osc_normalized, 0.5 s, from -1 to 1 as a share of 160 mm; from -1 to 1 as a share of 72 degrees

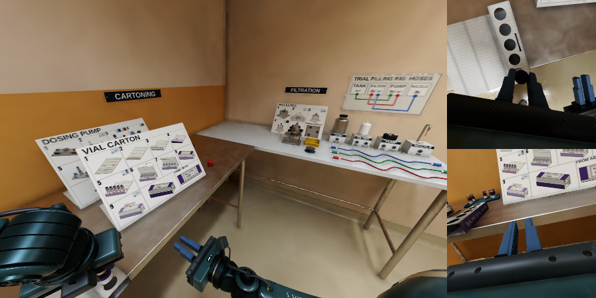R 435 5 13, 74 67 1, 67 -74 0, 14. L 372 165 98, 40 11 -91, 26 -97 0, 21. Base. Camera 117 -28 459, 87 -28 -41, -31 -95 0

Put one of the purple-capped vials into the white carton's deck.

[0.000, 0.000, 0.000, 0.000, 0.000, 0.000, 0.75, 0.003, 0.002, -0.073, 0.000, 0.000, 0.000, 0.68, 0.000, 0.000, 0.000]
